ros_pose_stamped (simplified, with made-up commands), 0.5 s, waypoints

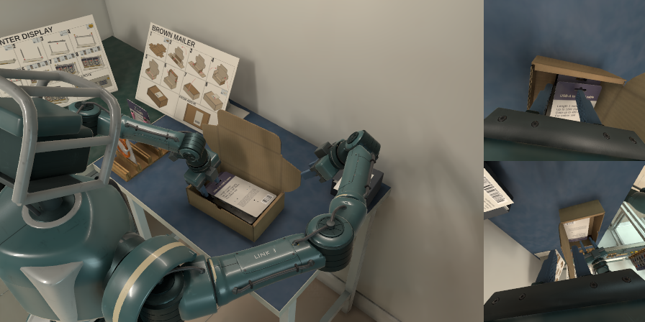R 602 -185 229, 1 63 -78, -100 0 -1, 29. L 505 102 64, 21 0 -98, 98 3 21, 46. Base. Camera -162 -605 1158, 53 45 -72, 62 -79 -4
right_pose: {position: {x: 0.6017, y: -0.1848, z: 0.2294}, orientation: {x: -0.669, y: 0.665, z: 0.232, w: 0.239}}
right_gripper: {position: 0.0292}
left_pose: {position: {x: 0.5052, y: 0.1017, z: 0.0637}, orientation: {x: 0.693, y: 0.713, z: 0.075, w: 0.076}}
left_gripper: {position: 0.0465}
base: {forward: 0.0000, left: 0.0000, turn_left: 0.000}

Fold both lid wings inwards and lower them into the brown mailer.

right_pose: {position: {x: 0.6016, y: -0.1849, z: 0.2294}, orientation: {x: -0.669, y: 0.664, z: 0.232, w: 0.239}}
left_pose: {position: {x: 0.5150, y: 0.1554, z: 0.1578}, orientation: {x: 0.693, y: 0.712, z: 0.006, w: 0.112}}
left_gripper: {position: 0.0390}
base: {forward: -0.0001, left: 0.0000, turn_left: 0.000}
